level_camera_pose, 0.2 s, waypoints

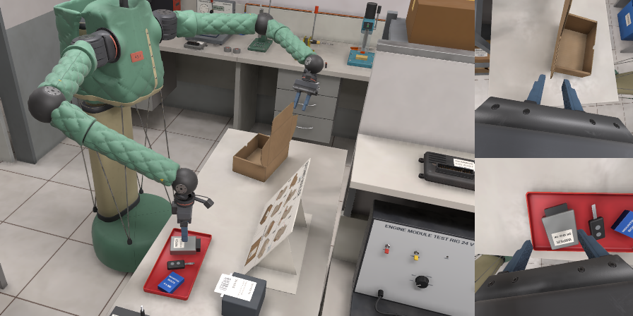R -136 1099 1213, 0 100 1, 2 1 -100, 89. L 328 946 1897, -28 82 -50, -87 0 50, 34. Base. Camera 1180, 2 55 84, 100 -4 0
R466775553500600501502501400089 L582737724472582450413500550034 B500500500

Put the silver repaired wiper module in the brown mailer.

R464775549500600501505501400089
